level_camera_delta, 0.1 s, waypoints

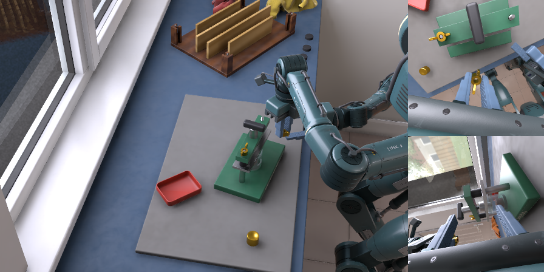R 267 1179 1284, -97 0 -24, 0 100 1, 74. L 221 1079 1160, 0 100 1, 77 -1 63, 18. Base. Camera 1305, 1 69 72, 100 -1 0

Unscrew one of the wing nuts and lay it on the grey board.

R500500500500500500500 L513562462500501499482 B500500500
